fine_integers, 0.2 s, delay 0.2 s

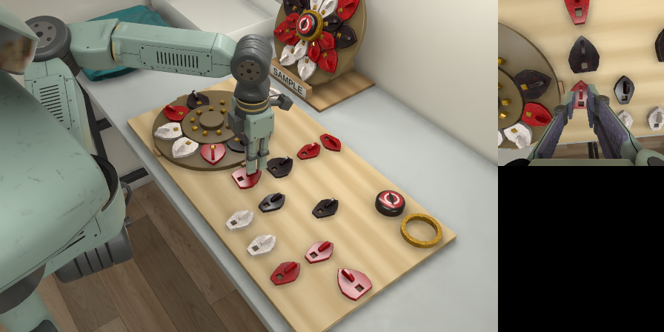R 614 45 65, 0 0 -100, -30 -95 0, 19. Base. Camera 95 -487 787, 49 51 -71, 71 -70 -2
61370,4520,6550,-31015,4773,10,1923,0,0,0

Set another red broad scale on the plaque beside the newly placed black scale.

61231,4559,5305,-31038,4659,6,1926,-3,-2,0
